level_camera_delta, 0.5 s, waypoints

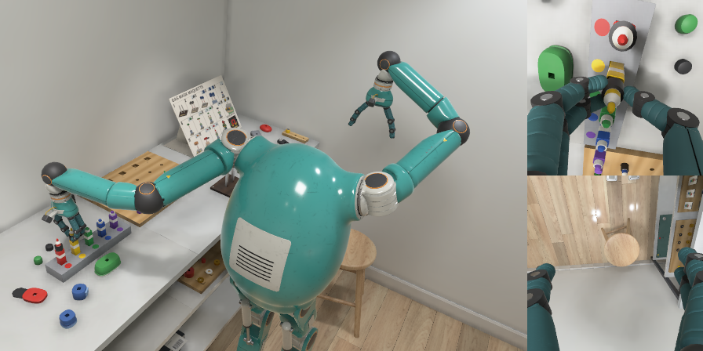R 444 663 1380, 0 100 0, -85 0 52, 126, tips 0 -75 146, 12 74 147, -12 74 147. L -533 1000 1095, 7 100 1, -92 6 40, 14, tips 0 16 145, 12 -16 146, -12 -15 146. Base. Camera 1896, 5 55 84, 100 -9 0

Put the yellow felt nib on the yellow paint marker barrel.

R500500500 L503501502502636501486t500488495i500509497m500508497 B500500500
